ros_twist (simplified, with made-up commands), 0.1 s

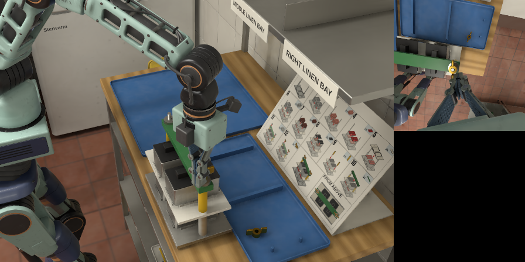R 379 -446 236, 0 0 -100, 41 -91 0, 0. Base. Camera 102 -1122 970, 29 72 -64, 93 -37 0

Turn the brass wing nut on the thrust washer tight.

twist: {linear: {x: -0.014, y: 0.135, z: -0.003}, angular: {x: -0.01, y: -0.02, z: 0.22}}
gripper: {position: 0.001}
cmd_vel: {linear: {x: 0.000, y: 0.000}, angular: {z: 0.00}}
